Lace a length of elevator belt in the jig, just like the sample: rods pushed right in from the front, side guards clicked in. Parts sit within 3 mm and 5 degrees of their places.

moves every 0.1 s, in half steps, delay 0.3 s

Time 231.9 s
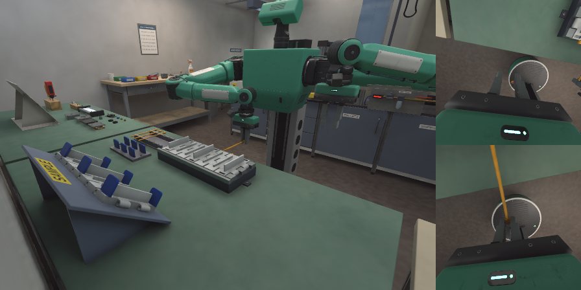C522 R532594486500600500426500568011e451537530 L590553417499600500425500566026e682515421

R494500496
R486500488
R480500482
R476500478
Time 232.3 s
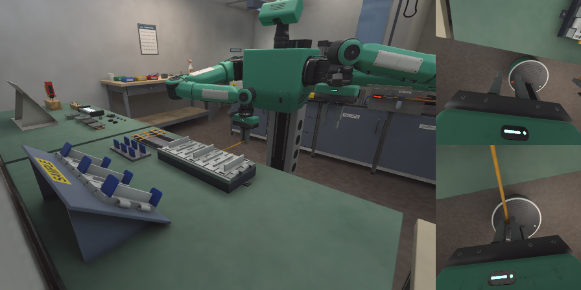C522 R532594485500600500426500568011e451537531 L590553417499600500425500566026e682515421

R469498467
R461498457
R451498449
R447498445
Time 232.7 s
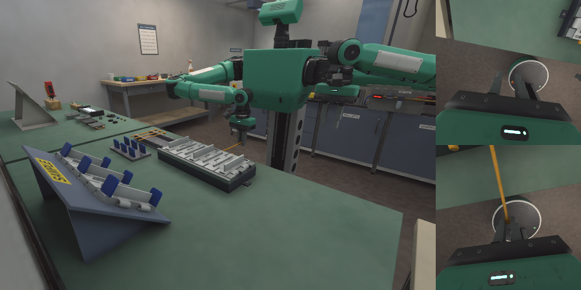C522 R526594479500600500426500568011e450536532 L590553417499600500425500566026e682515421

R445498443
R447498443
R455498453
R465498463
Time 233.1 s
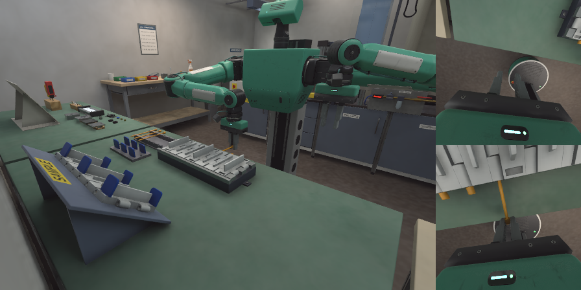C522 R515594467500600500426500567011e449534532 L590553417499600500425500566026e682515421

R476498476
R484498484
R492498494
R496498498
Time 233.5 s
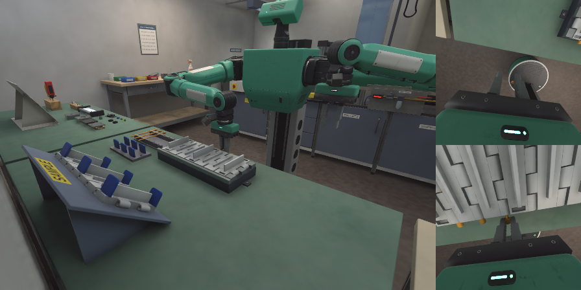C522 R507594458500600500426500568011e450533531 L590553417499600500425500566026e682515422

hold
hold
R500500502500500500500
hold
hold
